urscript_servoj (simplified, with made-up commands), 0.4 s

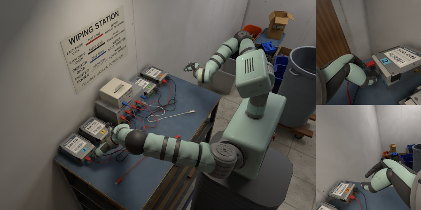R joints 97 76 -99 137 87 -136 -114, 481 -309 232, 86 -3 -51, -4 -100 0, 7, tips 13 25 104, 13 54 105, 5 36 62. L joints 97 46 -125 80 -144 76 -23, 629 332 47, 58 2 -81, 2 -100 -1, 9, tips 15 -25 104, 12 -55 106, 6 -37 53. Torso joints 288. Base. Camera -26 766 1132, 38 -59 -71, -84 -54 0
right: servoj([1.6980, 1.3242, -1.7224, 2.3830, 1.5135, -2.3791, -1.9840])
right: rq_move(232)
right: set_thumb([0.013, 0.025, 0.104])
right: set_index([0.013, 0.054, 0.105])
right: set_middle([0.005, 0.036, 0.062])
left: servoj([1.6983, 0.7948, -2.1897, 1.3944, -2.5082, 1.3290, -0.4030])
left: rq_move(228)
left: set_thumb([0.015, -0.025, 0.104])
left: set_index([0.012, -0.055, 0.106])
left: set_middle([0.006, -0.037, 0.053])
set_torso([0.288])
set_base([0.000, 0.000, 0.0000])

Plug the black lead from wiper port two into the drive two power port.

right: rq_move(231)
right: set_thumb([0.012, 0.025, 0.104])
right: set_middle([0.005, 0.036, 0.063])
left: servoj([1.7075, 0.8812, -2.2411, 1.5223, -2.7221, 1.1845, -0.3612])
left: rq_move(255)
left: set_thumb([0.014, -0.038, 0.100])
left: set_index([0.014, -0.043, 0.101])
